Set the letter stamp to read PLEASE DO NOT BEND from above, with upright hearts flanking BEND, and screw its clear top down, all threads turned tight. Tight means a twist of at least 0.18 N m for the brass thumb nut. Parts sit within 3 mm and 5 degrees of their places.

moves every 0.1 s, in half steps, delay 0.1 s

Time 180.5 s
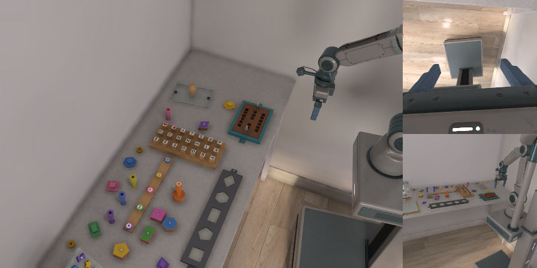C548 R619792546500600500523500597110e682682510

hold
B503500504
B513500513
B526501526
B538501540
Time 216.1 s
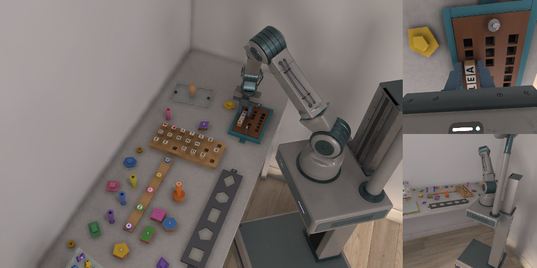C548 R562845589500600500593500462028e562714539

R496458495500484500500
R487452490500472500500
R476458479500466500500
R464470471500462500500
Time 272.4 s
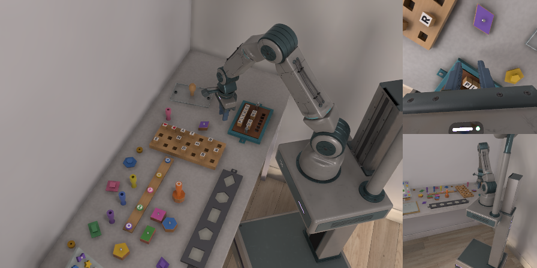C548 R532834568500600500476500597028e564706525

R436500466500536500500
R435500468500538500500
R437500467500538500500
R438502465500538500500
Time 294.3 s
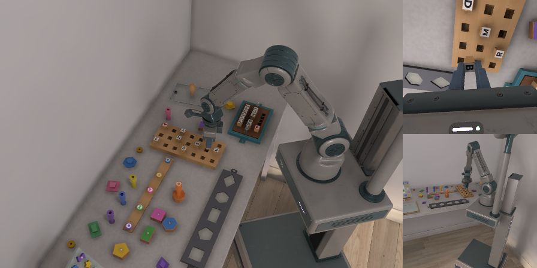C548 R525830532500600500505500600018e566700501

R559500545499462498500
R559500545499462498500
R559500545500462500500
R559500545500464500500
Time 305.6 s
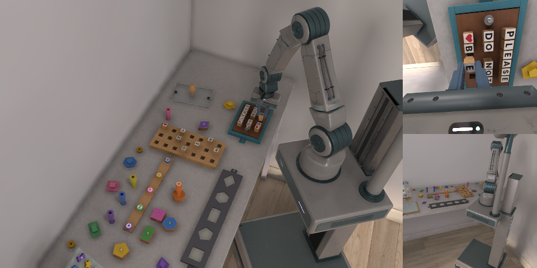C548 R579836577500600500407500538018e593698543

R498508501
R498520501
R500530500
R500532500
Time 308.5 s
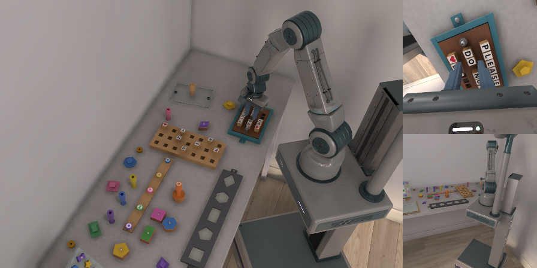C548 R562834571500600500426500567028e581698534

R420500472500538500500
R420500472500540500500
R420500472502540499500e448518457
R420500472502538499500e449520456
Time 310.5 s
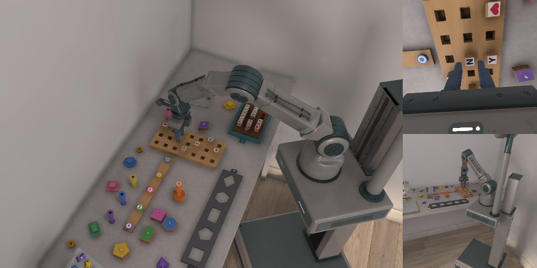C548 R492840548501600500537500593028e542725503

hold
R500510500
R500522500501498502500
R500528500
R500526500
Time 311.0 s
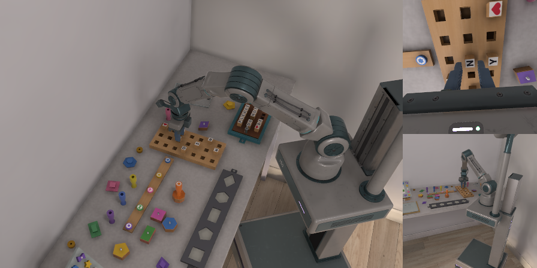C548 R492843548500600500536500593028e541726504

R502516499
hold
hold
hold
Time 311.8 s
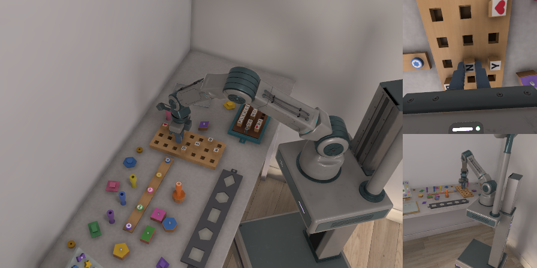C548 R492846548500600500536500593018e540727505

R500498500
R500488500
R500472500500498500500
R500450500500488500500
R505432502499478498500
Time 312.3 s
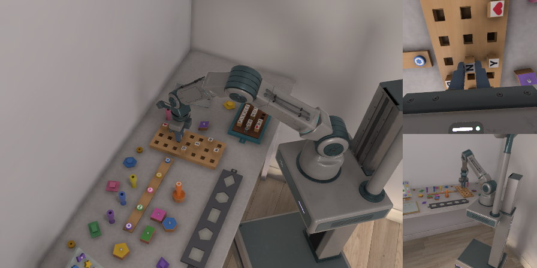C548 R492840548500600500532500595018e542724504

R531434511499470498500
R558452521500464500500e544448512
R577474529500462500500e544452523
R583488533499460498500e541458531
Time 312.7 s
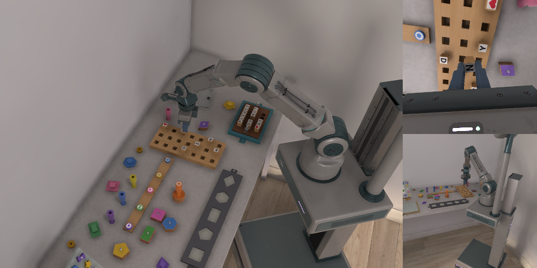C548 R505830552500600500505500600018e551713507

R585496534499460498500e541464537
R586500536500462500500e541468537
R587500533500462500500
R585500534500462500500
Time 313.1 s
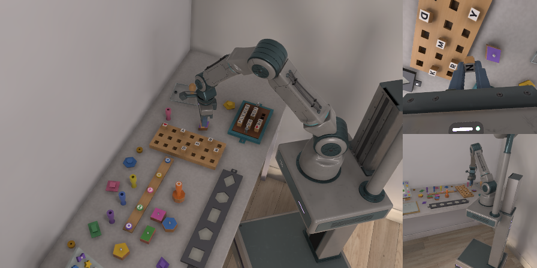C548 R521829559500600500480500598018e560706514

R585500534499462498500
R587500533499462498500
R586500532500462500500
R585500532500462500500
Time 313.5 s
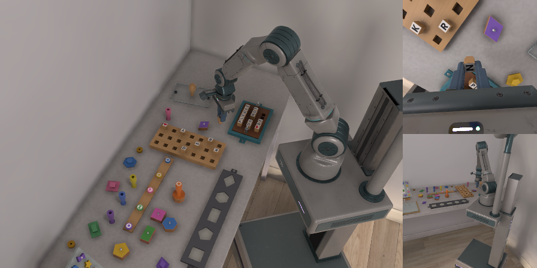C548 R539830566500600500453500588018e570701523

R585500534500460500500
R585500534500460500500
R587500533499462498500
R585498534499462498500
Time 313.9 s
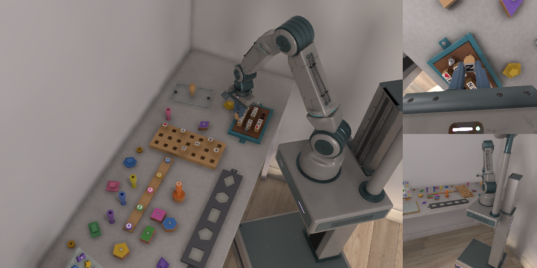C548 R557830573500600500430500571018e581697531

R585500532500462500500e545492531
R585504532500462500500e545494531
R578516531500464500500e540502540
R566526525500466500500e532510545
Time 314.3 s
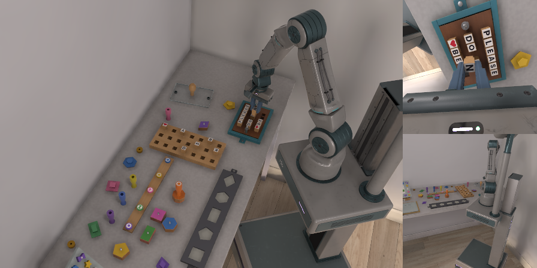C548 R575831580500600500413500550018e590696538

R541530516500474500500e516514539
R518526506500484500500
R502518499500492500500
R500506500
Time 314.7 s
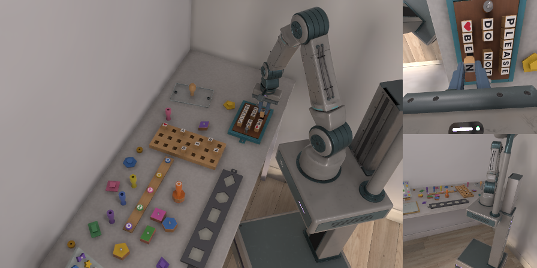C548 R580836582500600500407500537018e592699545

hold
hold
R500508500
R501518502
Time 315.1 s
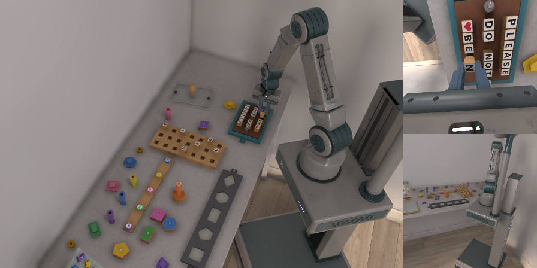C548 R580837582500600500407500537018e592699545

R501528502
R501534502
R500530500
R500524500
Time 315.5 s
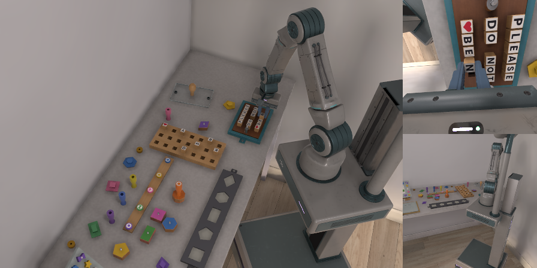C548 R580844582500600500407500537018e591703551

R500520500
R501516502
R501510502
hold
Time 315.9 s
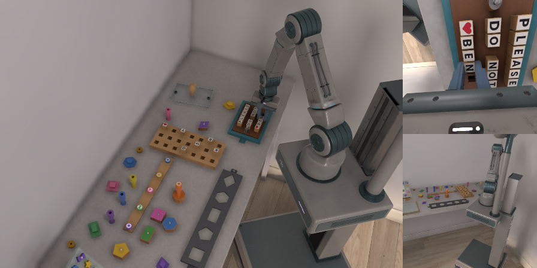C548 R580846582500600500407500537018e590705553

hold
R501500502500502500510
hold
R500498500
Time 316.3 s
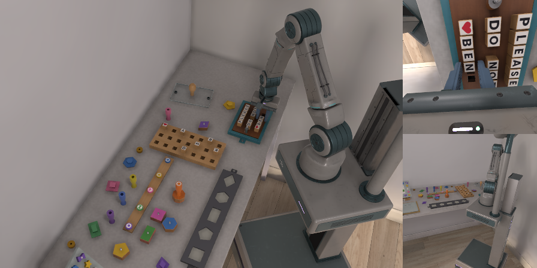C548 R581847582500600500408500538028e590705554

R499488498
R499474498
R491454493500510500500
R478442488500524500500
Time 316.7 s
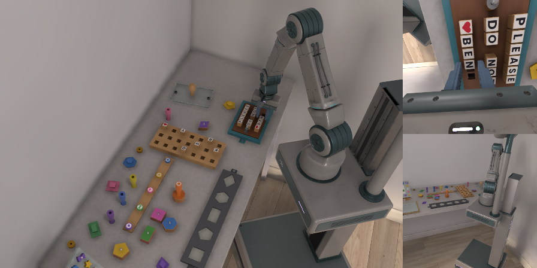C548 R580841582500600500409500541028e591702549

R454450473500532500500
R437468463499536498500
R426486457499538498500
R422494456500538500500e445502449
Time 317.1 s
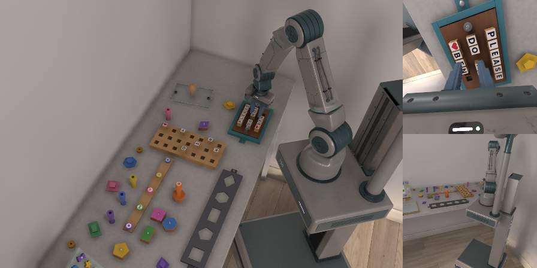C548 R568834575500600500422500562028e584698537

R423500454500538500500e445506451
R423500454500540500500
R423500456500540500500
R423500456500538500500
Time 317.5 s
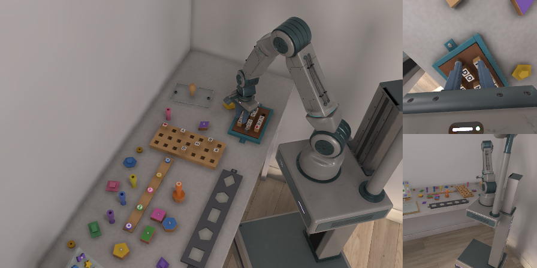C548 R551833565500600500443500582028e574699527

R423500454500538500500
R422500456502538499500
R423500456500538500500
R423500454500538500500
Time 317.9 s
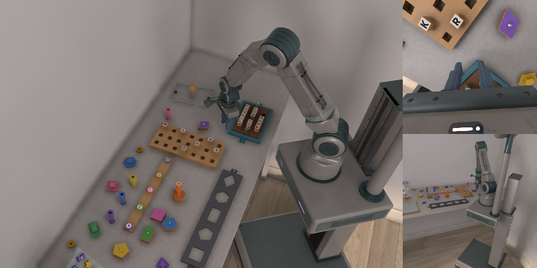C548 R535833556500600500468500595028e565702516

R423500456500538500500
R423500454501538502500
R423500454501538502500e463526446
R423500456500538500500
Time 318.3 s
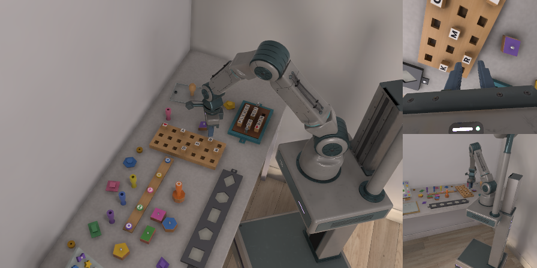C548 R519833546500600500495500600028e557707505

R421502455500538500500
R423506456500540500500
R431514459501538502500
R440524464501534502500
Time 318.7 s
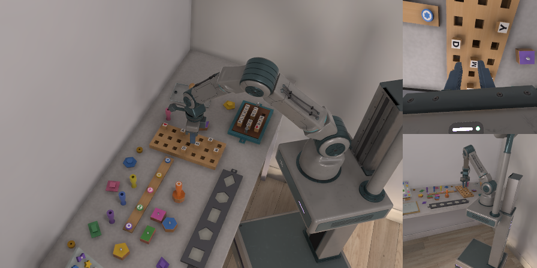C548 R503835537500600500523500597028e549714495

R463528478500524500500
R484526493500516500500
R497516499
hold
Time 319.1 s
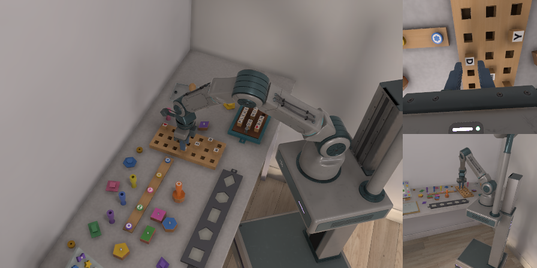C548 R498840534500600500536500593028e545720493

hold
hold
R501512502500502500500
R500524500
R500528500500502500500
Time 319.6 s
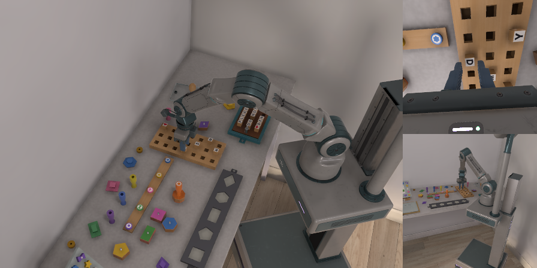C548 R498842534500600500537500593028e544721493

R500524500
R502516499
R500506500
hold
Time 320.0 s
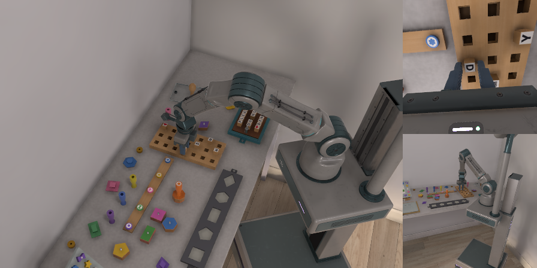C548 R498846534500600500537500593028e543723494

hold
R500500500500500500472
hold
hold
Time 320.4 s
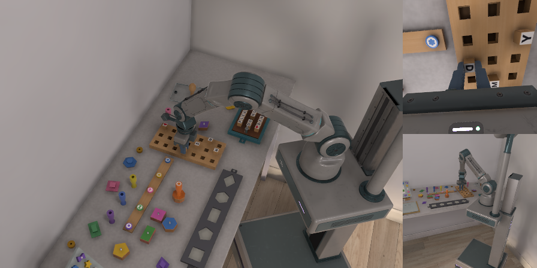C548 R498846534500600500537500593018e543723494

hold
R500492500
R500482500
R501460502500494500500
R503436501500484500500e529464492
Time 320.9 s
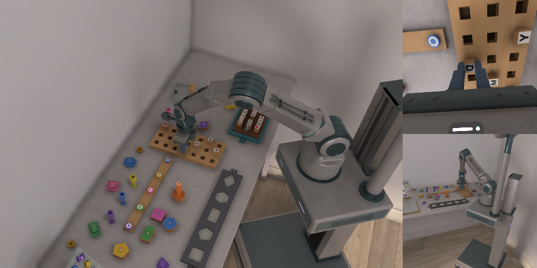C548 R498842534500600500536500593018e544721494

R520430511500472500500e538454502
R546444527500466500500e543450519
R565464543498462501500e543452536
R577482551499462498500e538460545
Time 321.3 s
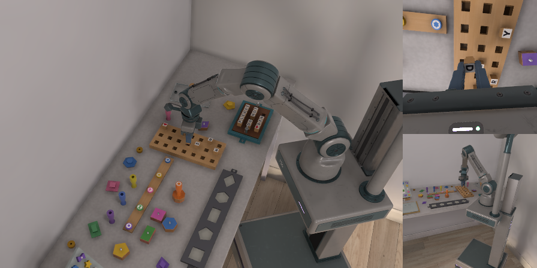C548 R506830539499600500513500599018e553710497

R581494551499460498500e535466548
R583500550500460500500
R583502550500462500500
R581500551500462500500
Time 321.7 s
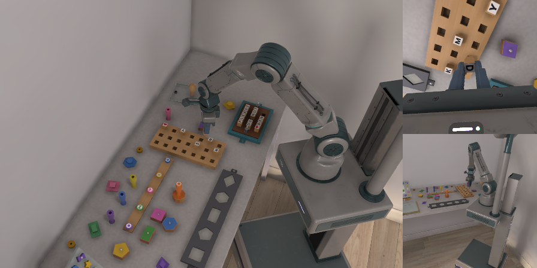C548 R523829550499600500484500599018e561704508

R581500551500462500500
R581500551500460500500
R583500550499460498500
R584500552499462498500
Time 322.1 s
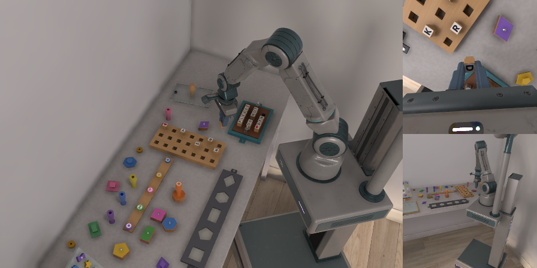C548 R541830560500600500457500590018e570699519

R581500551500462500500
R581500551500460500500
R581500551500460500500
R582500553500462500500e540494540
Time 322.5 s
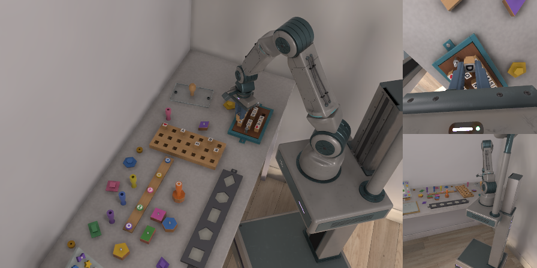C548 R558830571500600500433500574018e580697529

R583500550500462500500
R583500550502460499500
R578508548502462499500
R570522545500464500500
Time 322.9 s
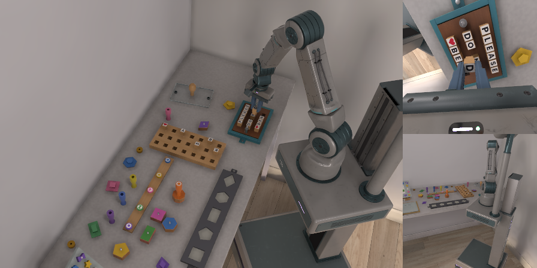C548 R575830582500600500415500553018e589697538

R550530533500470500500
R527530517500480500500
R508522503500488500500
hold
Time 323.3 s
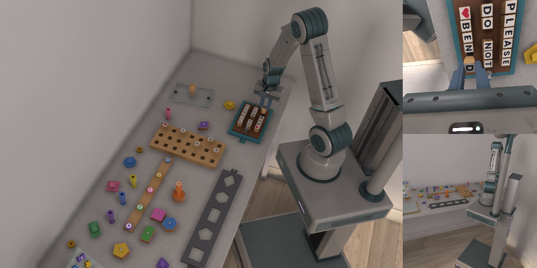C548 R582836586500600500408500538018e592700546

hold
hold
R498508501
R499520503
R501530502
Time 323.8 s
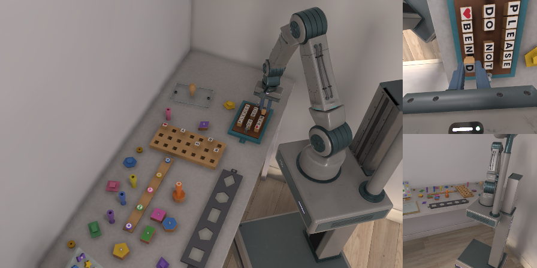C548 R582837586500600500407500538018e592701548

R500534500
R500530500
R500526500
R500520500
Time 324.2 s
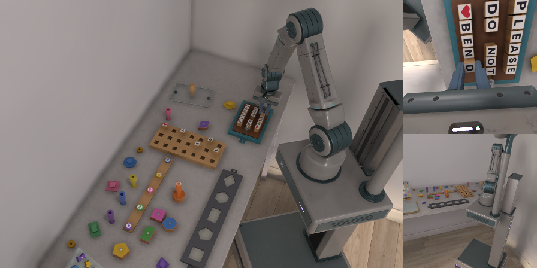C548 R582844587500600499407500538018e591705553

R500518500
hold
hold
R500504500500500500510
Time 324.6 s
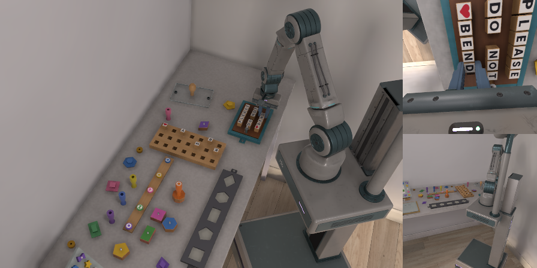C548 R582846586500600500407500538018e590706555

hold
hold
hold
R500496500
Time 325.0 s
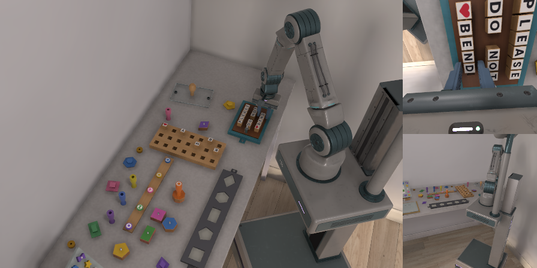C548 R582847587500600500407500538028e590707555

R500486500
R497474499
R488452496500510500500
R472438494500524500500
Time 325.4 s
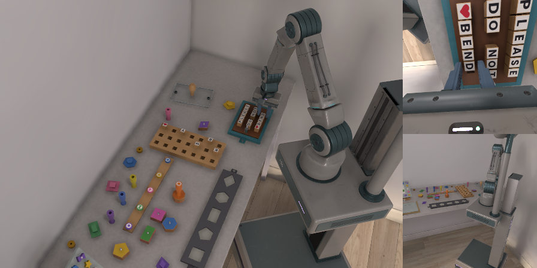C548 R582843586500600500408500538028e591703551

R443448489502532499500e462476438
R420468483499536498500e443494446
R404486481499538498500
R401496480500540500500
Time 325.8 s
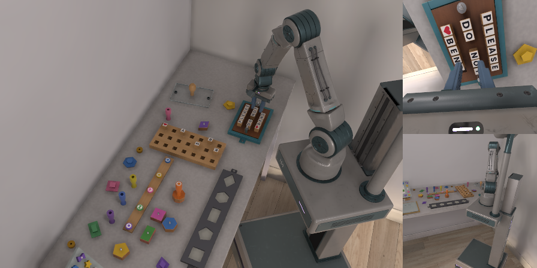C548 R569834584500600500419500559028e581701539

R401500480500540500500
R401500480500540500500
R401500480500538500500
R403500479501538502500
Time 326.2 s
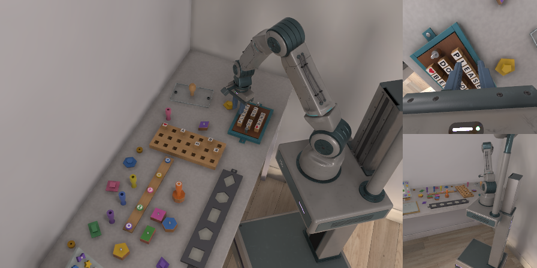C548 R545833579500600500443501582028e569705532

R403500479503540501500e442530459
R401500480500540500500e441534457
R401500480500538500500
R402500482500538500500
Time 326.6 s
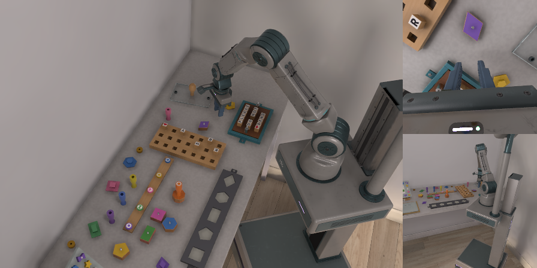C548 R527833575500600500465500594028e557712523

R403500479501540502500
R402502477501540502500
R403500479500538500500
R402500482500538500500
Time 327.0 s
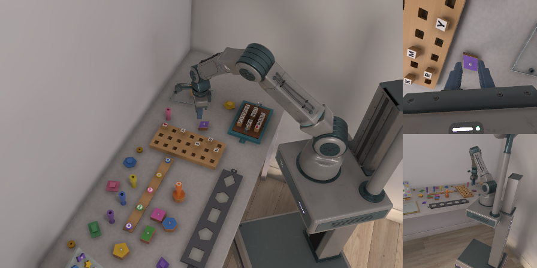C548 R506834571500600500493500600028e547721517

R402502482500540500500
R403506479501540502500
R413514482503536501500e458564483
R427524485500532500500e463566489
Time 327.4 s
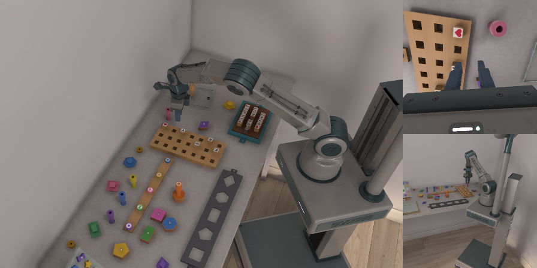C548 R486834567500600500521500598028e538733513

R455530490500524500500
R481528497501516502500
R496516502
R500506500
